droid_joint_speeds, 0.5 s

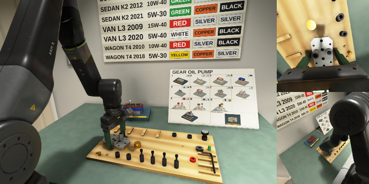R joints -2 44 107 0 29 110, 457 -54 31, 0 0 -100, -95 32 0, 82. Torso joints 529. Base. Camera -94 -308 410, 93 25 -28, 24 -97 -5

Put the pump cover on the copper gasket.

[0.00, 0.02, -0.01, 0.00, -0.01, 0.00, 0.48, 0.000, 0.000, 0.000, 0.000]
